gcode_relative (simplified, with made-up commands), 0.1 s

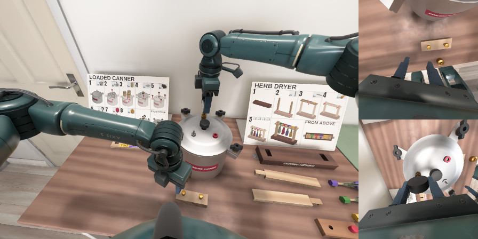R 549 -127 255, -1 -1 -100, -100 5 1, 48. L 319 10 128, -1 0 -100, -56 -83 0, 45. Base. Camera 113 -5 568, 76 -4 -65, -6 -100 0

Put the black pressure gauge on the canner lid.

T1 G91 G1 X0.0 Y0.0 Z0.0 A0.0 B0.0 C0.0 S38.3
